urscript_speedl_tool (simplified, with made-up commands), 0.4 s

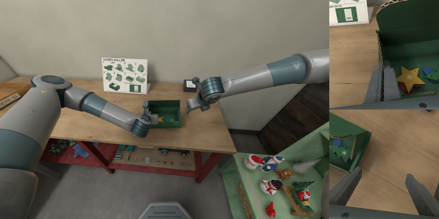R 176 437 464, 3 86 50, 95 -18 25, 92. L -101 504 498, -1 54 84, 100 -1 2, 2. Base. Head 0 43. Camera 600, 0 68 73, 100 0 0

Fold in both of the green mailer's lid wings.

right: speedl(in_tool([0.123, -0.005, -0.075, 0.55, -0.29, -1.12]), a=5)
right: rq_move(72)
left: speedl(in_tool([0.000, -0.001, 0.000, 0.00, 0.00, 0.00]), a=5)
left: rq_move(255)
set_base([0.000, 0.000, 0.000])
set_head([0.00, 0.00])
